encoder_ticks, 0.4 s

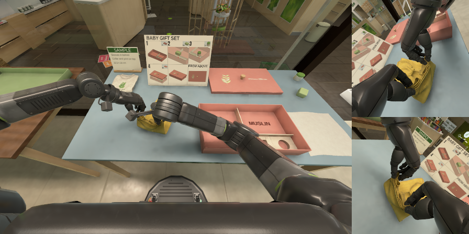R joints 53 6 -63 115 25 -103 61, 382 83 113, -6 7 -100, 95 31 -3, 0, tips 14 39 125, 22 51 126, 4 55 125, -13 47 122, -27 49 109. L joints 88 62 -93 114 95 -50 -8, 417 176 113, -10 -2 -99, -52 85 4, 0, tips 13 -41 125, 17 -57 126, 5 -55 125, -13 -49 121, -28 -51 110. Torso joints 280. Base. Head 0 52. Camera 90 1 562, 57 0 -82, 0 -100 0
2652,2118,1328,3362,2332,875,2743,0,14,39,125,22,51,126,4,55,125,-13,47,122,-27,49,109,3044,2751,989,3345,3124,1482,1956,0,13,-41,125,17,-57,126,5,-55,125,-13,-49,121,-28,-51,110,280,0,0,2048,2047,2640

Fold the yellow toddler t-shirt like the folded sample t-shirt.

2744,2179,1332,3295,2456,954,2742,0,19,73,108,19,31,117,4,46,121,-13,47,122,-27,49,109,3065,2645,1006,3212,3180,1430,1922,0,19,-74,109,19,-37,118,4,-47,121,-13,-49,121,-28,-51,110,280,0,0,2048,2047,2640
